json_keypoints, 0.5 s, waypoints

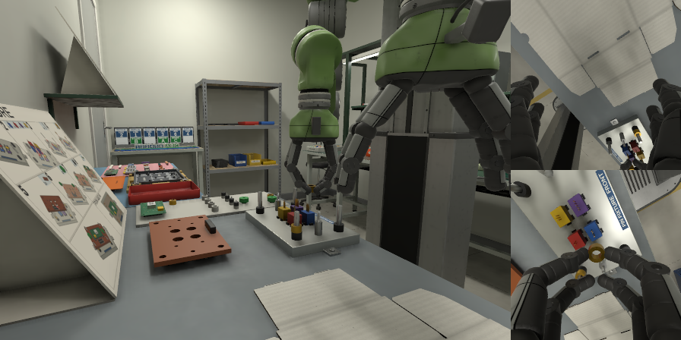R 349 129 108, 0 -1 -100, -88 48 -1, 15, tips 18 -14 146, 18 16 147, -18 9 145, -18 -9 145. L 404 398 174, 0 0 -100, 83 -56 0, 126, tips 18 74 147, 18 -74 147, -18 -74 147, -18 74 147. Base. Camera 661 585 228, -38 -91 -16, -92 39 -1
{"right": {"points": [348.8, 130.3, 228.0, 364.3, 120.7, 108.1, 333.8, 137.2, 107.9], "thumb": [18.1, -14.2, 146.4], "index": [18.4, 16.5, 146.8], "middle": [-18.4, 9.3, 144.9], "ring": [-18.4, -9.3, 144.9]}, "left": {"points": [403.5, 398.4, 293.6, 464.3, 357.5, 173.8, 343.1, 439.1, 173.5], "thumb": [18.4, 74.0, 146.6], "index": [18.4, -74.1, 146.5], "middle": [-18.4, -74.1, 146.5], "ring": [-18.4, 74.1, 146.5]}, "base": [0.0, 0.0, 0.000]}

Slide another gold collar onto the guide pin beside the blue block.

{"right": {"points": [313.1, 179.1, 212.5, 321.9, 175.3, 92.4, 303.4, 183.0, 92.5], "thumb": [18.1, -11.8, 145.6], "index": [18.4, 13.1, 146.1], "middle": [-18.4, 12.1, 145.6], "ring": [-18.4, -12.4, 145.7]}, "left": {"points": [403.5, 398.5, 293.5, 464.4, 357.6, 173.7, 343.2, 439.1, 173.3]}}
